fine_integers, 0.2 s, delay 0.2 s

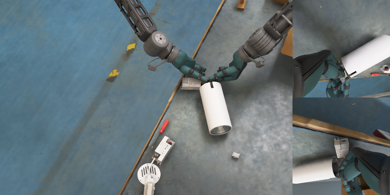R 474 270 64, 26 97 5, -41 16 -90, 2, tips 15 34 125, 16 59 125, 6 44 72, -10 40 66. L 462 297 66, 60 -77 -22, 13 -17 98, 0, tips 15 -42 125, 16 -52 126, 7 -44 68, -10 -41 61. Base. Camera 1242 498 1352, -42 -27 -87, -42 90 -8
47379,27032,6395,-14256,5312,1557,193,1547,3447,12451,1580,5914,12546,649,4367,7164,-972,4048,6561,46194,29667,6589,17163,5870,4831,0,1476,-4215,12531,1649,-5195,12565,651,-4401,6817,-995,-4105,6080,0,0,0

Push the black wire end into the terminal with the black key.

47334,26521,6489,-14257,5316,1557,176,1545,3462,12450,1551,5961,12589,650,4367,7383,-971,4033,6529,46179,29666,6589,17165,5870,4833,0,1480,-4933,12282,1756,-4351,12264,649,-4401,6805,-994,-4058,6126,-1,-9,-3
